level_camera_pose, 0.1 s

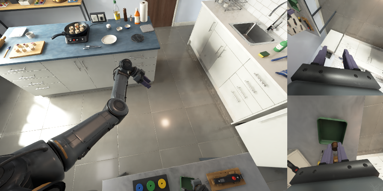R 329 923 -147, 15 99 3, -18 0 98, 19. L 35 657 471, 72 66 -22, 0 32 95, 52. Base. Camera 1012, 0 87 50, 100 0 0
R582731213515599503482500598019 L509664368572566478500532595052 B500500500

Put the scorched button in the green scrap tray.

R577734211515599503482500598000
